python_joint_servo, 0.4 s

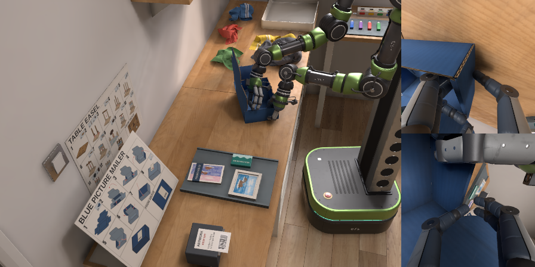R joints -17 11 72 20 -57 -93, 554 78 91, 8 89 -44, -45 43 78, 8, tips 0 -7 141, 12 18 146, -12 18 147. L joints -27 -2 90 -31 -86 -51, 480 67 35, 35 -24 -91, 0 97 -26, 12, tips 0 17 144, 12 -14 146, -12 -11 146. Torso joints 719. Base. Camera 619 1395 1221, 10 -71 -70, -99 -5 -10
right.servo_j([-0.297, 0.194, 1.262, 0.353, -0.988, -1.631])
right.gripper.move(0.008)
right.move_thumb(0.000, -0.007, 0.141)
right.move_index(0.012, 0.018, 0.146)
right.move_middle(-0.012, 0.018, 0.147)
left.servo_j([-0.478, -0.036, 1.569, -0.535, -1.503, -0.892])
left.gripper.move(0.012)
left.move_thumb(0.000, 0.017, 0.144)
left.move_index(0.012, -0.014, 0.146)
left.move_middle(-0.012, -0.011, 0.146)
torso.move(0.719)
base.move(0.000, 0.000, 0.000)

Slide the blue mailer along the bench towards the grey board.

right.servo_j([-0.277, 0.143, 1.461, 0.307, -1.158, -1.576])
right.gripper.move(0.053)
right.move_thumb(0.000, -0.052, 0.148)
left.servo_j([-0.478, -0.035, 1.568, -0.535, -1.505, -0.892])
left.move_thumb(0.000, 0.020, 0.145)
left.move_index(0.012, -0.007, 0.147)
left.move_middle(-0.012, -0.010, 0.147)
